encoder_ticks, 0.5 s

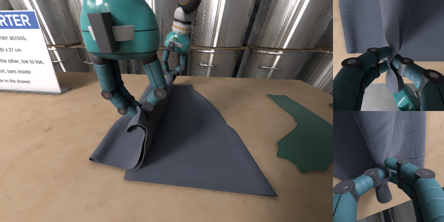R joints 112 76 -137 88 -60 35 165, 520 -436 891, 25 5 -97, 85 47 25, 0, tips 0 -10 145, 12 2 146, -12 3 146. L joints 132 10 -110 92 -58 47 -52, 331 -155 933, 5 -8 -100, -80 -60 1, 0, tips 0 12 145, 12 -3 147, -12 -2 145. Torso joints 481. Base. Head -45 35. Camera 168 -64 1053, 58 -58 -57, -71 -71 0
3323,2913,490,3044,1361,2448,3925,0,0,-10,145,12,2,146,-12,3,146,3545,2157,796,3095,1385,2579,1456,0,0,12,145,12,-3,147,-12,-2,145,481,0,0,2048,1537,2446

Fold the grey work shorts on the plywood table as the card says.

3324,2915,489,3046,1359,2448,3926,0,0,17,129,12,-20,133,-12,-19,134,3546,2157,797,3096,1385,2579,1457,0,0,-17,129,12,21,133,-12,17,135,481,-4,-2,2048,1539,2445
